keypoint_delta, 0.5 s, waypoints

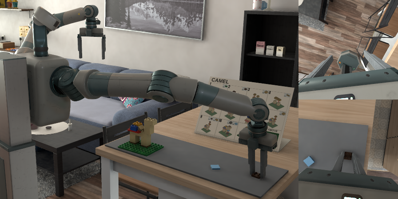R 413 632 1331, 12 98 13, 74 0 -67, 31. L -331 343 2247, 0 100 0, 98 0 -20, 128. Base. Camera 1546, 0 26 97, 100 -1 0

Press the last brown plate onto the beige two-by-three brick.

R493478505497500491489500515 L500500500 B500500500
